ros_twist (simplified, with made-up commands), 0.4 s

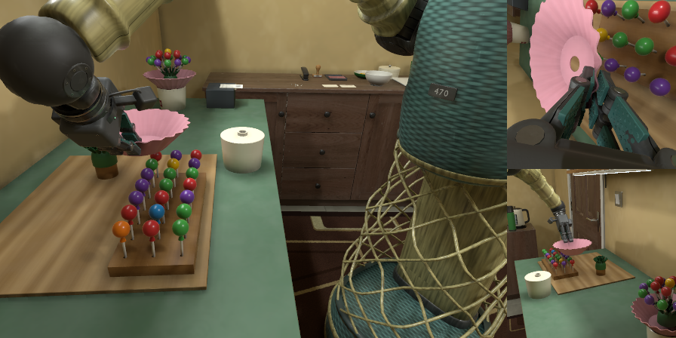R 849 -153 160, -33 -63 -70, 34 61 -72, 6. Camera 917 392 380, -46 -76 -46, -86 51 2

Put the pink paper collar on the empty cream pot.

twist: {linear: {x: -0.179, y: -0.077, z: 0.026}, angular: {x: -0.02, y: 0.00, z: -0.69}}
gripper: {position: 0.000}
